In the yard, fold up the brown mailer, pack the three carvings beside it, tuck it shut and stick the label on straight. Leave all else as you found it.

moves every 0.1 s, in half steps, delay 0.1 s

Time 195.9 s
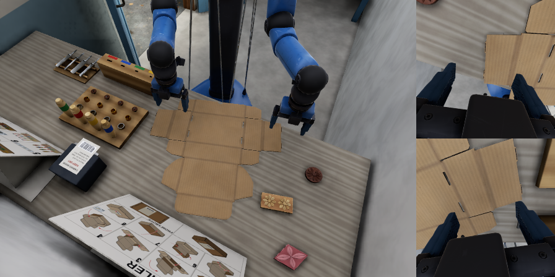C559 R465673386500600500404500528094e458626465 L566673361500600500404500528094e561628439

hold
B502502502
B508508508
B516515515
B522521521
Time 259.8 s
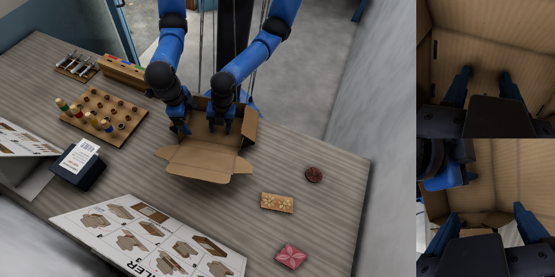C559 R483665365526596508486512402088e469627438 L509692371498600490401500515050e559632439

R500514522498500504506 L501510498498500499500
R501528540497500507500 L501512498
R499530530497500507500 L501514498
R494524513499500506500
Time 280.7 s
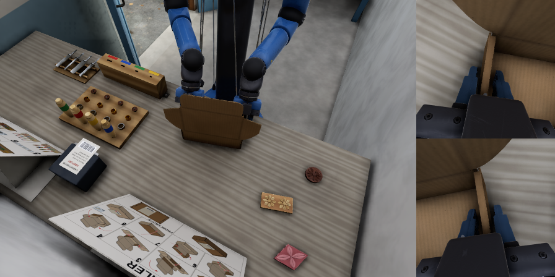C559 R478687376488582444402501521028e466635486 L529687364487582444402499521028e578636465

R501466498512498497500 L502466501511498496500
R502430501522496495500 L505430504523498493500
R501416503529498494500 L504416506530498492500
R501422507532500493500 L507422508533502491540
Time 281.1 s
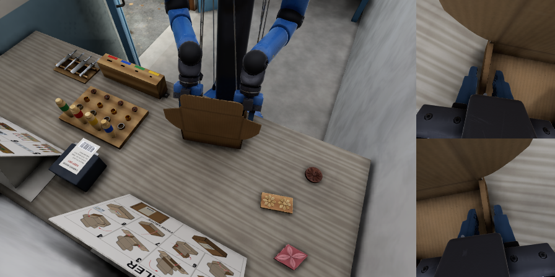C559 R479677376491588453402501520028e467636483 L529677365490588453402500520028e576636462

R502446514522500495500 L527456500526516488540
R503474521 L549494490516530485540
R504484529 L569512486512542484540
R506482534 L580516485513550482540
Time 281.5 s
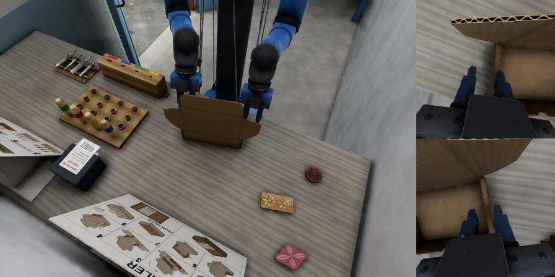C559 R479667379494593464402501520028e469636475 L537670364493595469407505535039e572635453

R506482534 L583518484515552483530
R504484533 L582518482515552483500
R505486531 L583518480514554485500
R505484531 L583518480515554487500
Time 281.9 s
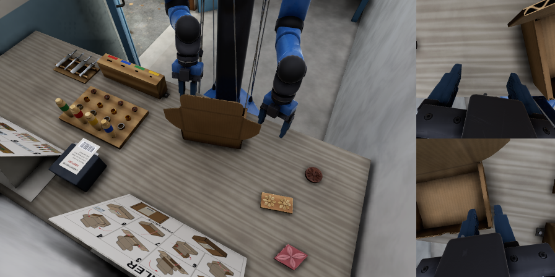C559 R480663387494593464402501520028e468636481 L555674360496598482429510570076e573635448

R504484533 L584516482515554487500
R504484533 L581516483514554489500
R506486529 L573514486514548493500
R505488522 L559512488512540494500
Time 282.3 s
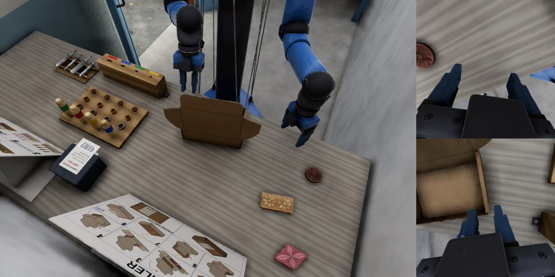C559 R481659394494593464402501520028e466635486 L573678356498600495464504593076e575633439

R500494513 L533506491506522496500
hold
R500500500 L500500500
hold
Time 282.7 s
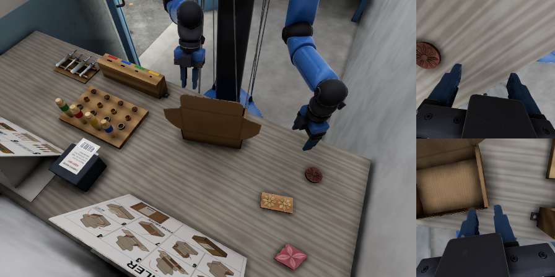C559 R482658396494593464402501520028e466635488 L579679355499600499477500597076e576632434

hold
hold
R502500501 L499498502
R501500503 L499498502500502500500
hold
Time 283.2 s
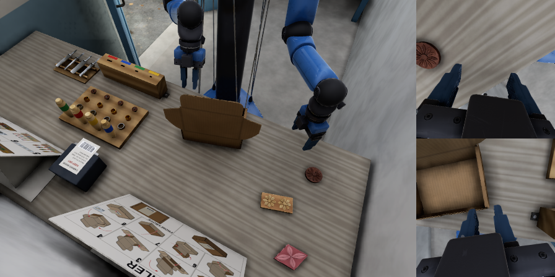C559 R482658396494593464402501520028e466635488 L579679355500600499477501597076e576632435

hold
hold
B502503496
B507511485
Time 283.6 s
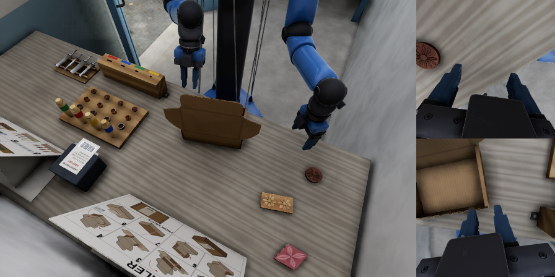C559 R482658397494593464402501520028e465635488 L579679355500600499478501597076e576632435

B515522470
B523532456
B530540445
B534546437
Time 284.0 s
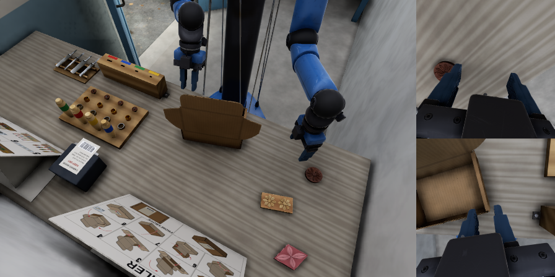C559 R481658393490593465405501530028e473635486 L574678341500600499488501599076e579632423

B536548434
B535547434
B532542439
B527536448
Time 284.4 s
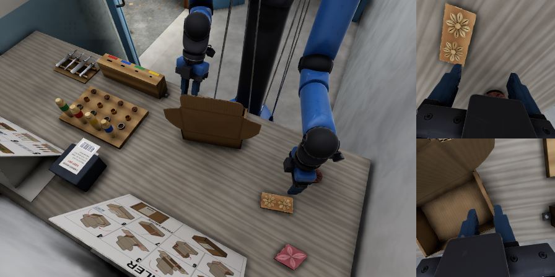C559 R481658383483593468413501549028e491635477 L562679314499600500508500600076e582632394

B520528460
B512518475
hold
hold
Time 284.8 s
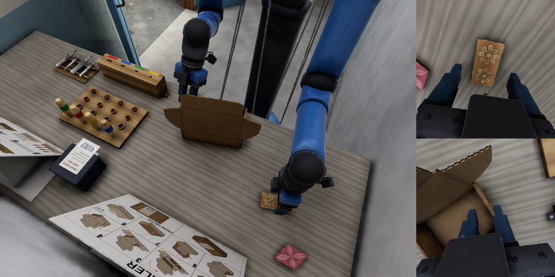C559 R480659378480593470418501558028e501635470 L552680301499600500518500598076e581632376

hold
hold
hold
hold
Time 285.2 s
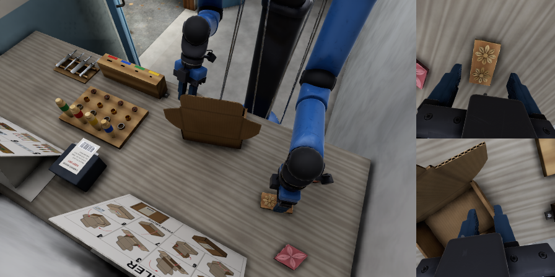C559 R479658380480593470418501557028e501635470 L552679303499600499518501598076e581632376

hold
hold
hold
hold
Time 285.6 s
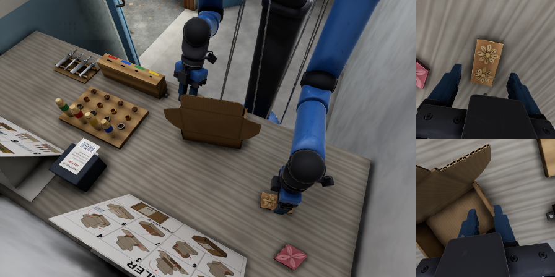C559 R480658379480593470418501557028e501635470 L552679302499600500518501598076e581632376

L502518501
L503538499500502500500
L505546498501504498500
L504542500
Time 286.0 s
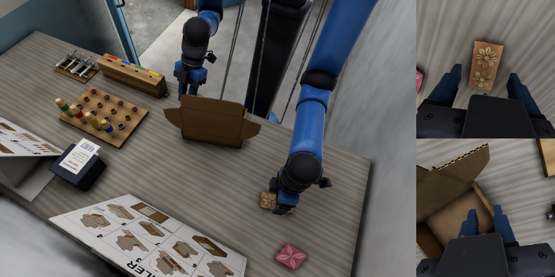C559 R479658379480593470418501557028e501635470 L552684302500600500519500598076e581632377

L502536501
L500528500500500500493
L500518500
L500510500
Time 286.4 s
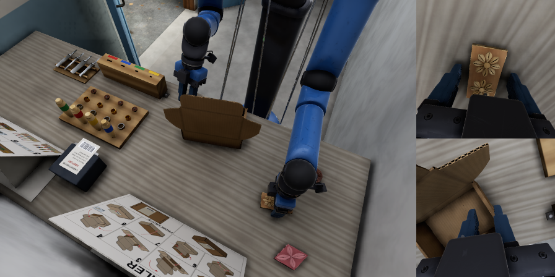C559 R479658380480593470418501557028e501635470 L553692302500600500520500598076e581632377

hold
hold
L500498500500500500460
L500498500500500500460
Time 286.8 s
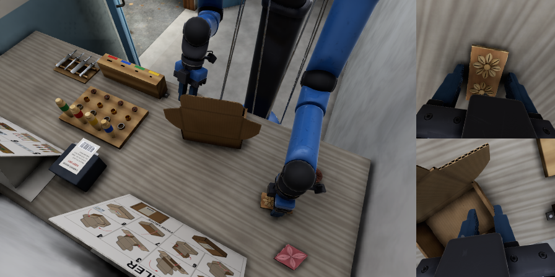C559 R479658379480593470418501557028e501635470 L553693302500600500520500598063e581632377

L500498500500500500460
L500500500500500500490
L500500500499500502490
L500500500499500502490
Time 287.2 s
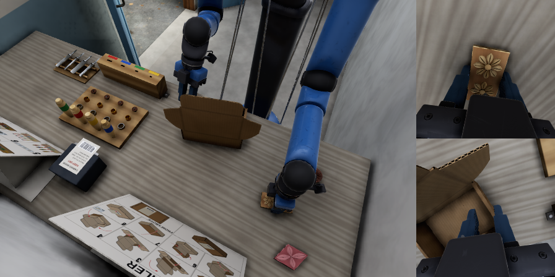C559 R479658379480593470418501557028e501635470 L553693302500600500520500598049e581632377

L500500500
hold
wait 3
L500488500
L500474500
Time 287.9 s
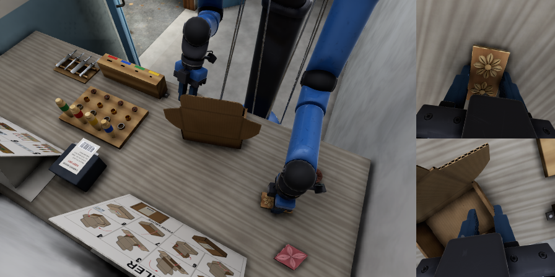C559 R479658379480593470418501557028e501635470 L553693302500600500520500598049e581632377

L500458500
L502446505500498500500
R494500504 L504456533498482499500
R489500508 L506476565497464501500
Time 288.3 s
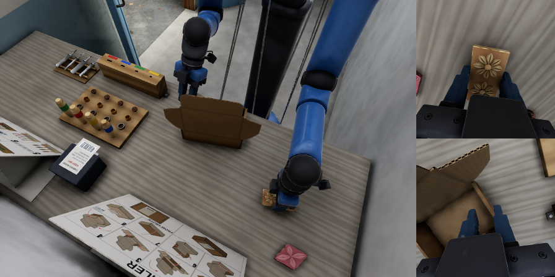C559 R479658379480593470418501557028e501635470 L553684303499600500519501598049e582632377

R486498511 L510484591496452503500
R482498514 L512480605497444505500
R482498514 L513480611497440505500
R483500512 L513480611500440504500
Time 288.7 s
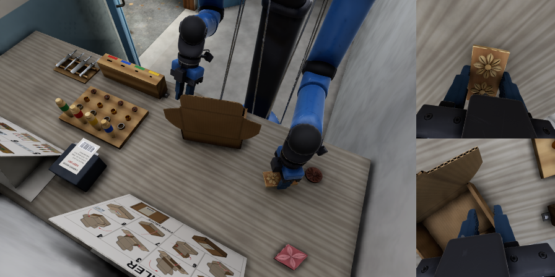C559 R476658381480593470418501557028e502635471 L555679321498600496485504599049e588636395

R481500511 L513480608502440505500
R481500511 L513482608502440505500
R481500511 L513482611500440504500
R481500511 L511480612502440505500
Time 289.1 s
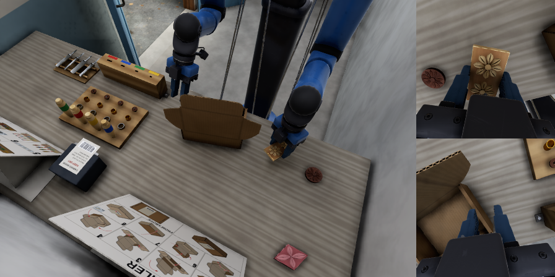C559 R472658384480593470418501557028e503634473 L558674345497600494442503582049e599634416

R482498514 L504482613502440505500
R483498512 L491486607505440504500
R484500510 L457494577505442504500
R482502509 L422504547505446504500
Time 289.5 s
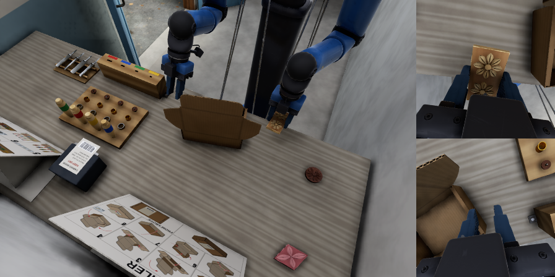C559 R468658387480593470418501557028e505634474 L558670369496600493412500547049e619627426

R480502510 L398506524505464503500
R480500510 L387502508504484500500
R479500512 L385496500505494498500
R481500513 L385490498
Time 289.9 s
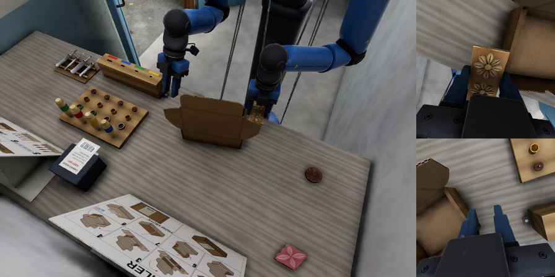C559 R464658389480593470418501557028e507634474 L539671376497600494402498521049e612633409

R483500512 L385486498505500498500
R483498512 L390486498505502498500
R484498510 L408500498505502498500
R488500507 L432514498
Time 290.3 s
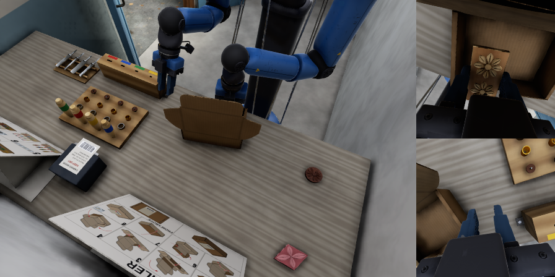C559 R460658392480593470418501557028e508634474 L514668375499600498402500521049e586636399

R493500505 L463512498502500501500
L489504499502500501500
hold
hold
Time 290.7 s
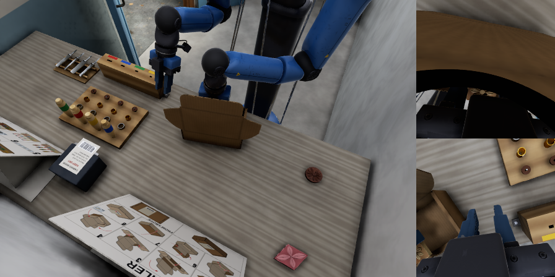C559 R458658393480593470418501557028e509634474 L504671375500600500402500521049e578635396

hold
hold
R498500499
R498500499
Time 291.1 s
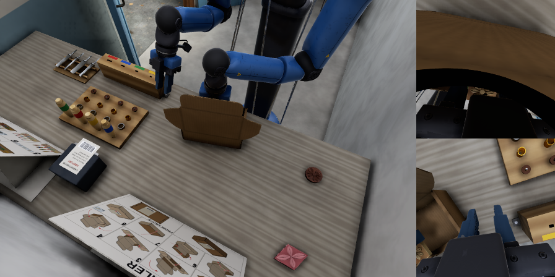C559 R458658393480593470418501557028e509634474 L504671375500600500402500521049e578635396

hold
hold
L502522501
L502546501
